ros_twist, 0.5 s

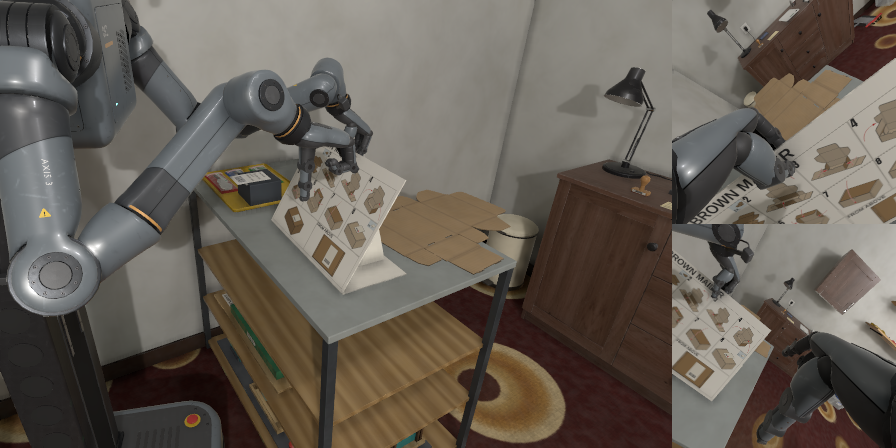R 487 -164 1146, 23 8 -97, 91 34 25, 71, tips 17 -13 122, 29 105 124, 6 44 75, -13 40 67. L 619 167 1065, -14 -4 -99, -95 -28 15, 0, tips 17 -34 123, 24 -50 124, 6 -52 123, -13 -51 122. Base. Camera 307 -894 1447, 23 86 -46, 97 -23 5

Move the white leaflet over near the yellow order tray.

right_twist: {linear: {x: 0.000, y: 0.000, z: 0.000}, angular: {x: 0.00, y: 0.00, z: 0.00}}
right_gripper: {position: 0.071}
right_thumb: {thumb_x: 0.000, thumb_y: 0.000, thumb_z: 0.000}
right_index: {index_x: 0.000, index_y: 0.000, index_z: 0.000}
right_middle: {middle_x: 0.000, middle_y: 0.000, middle_z: 0.000}
right_ring: {ring_x: 0.000, ring_y: 0.000, ring_z: 0.000}
left_twist: {linear: {x: -0.054, y: -0.017, z: 0.028}, angular: {x: 0.00, y: 0.00, z: 0.00}}
left_gripper: {position: 0.000}
left_thumb: {thumb_x: 0.000, thumb_y: 0.000, thumb_z: 0.000}
left_index: {index_x: 0.000, index_y: 0.000, index_z: 0.000}
left_middle: {middle_x: 0.000, middle_y: 0.000, middle_z: 0.000}
left_ring: {ring_x: 0.000, ring_y: 0.000, ring_z: 0.000}
cmd_vel: {linear: {x: 0.000, y: 0.000}, angular: {z: 0.000}}
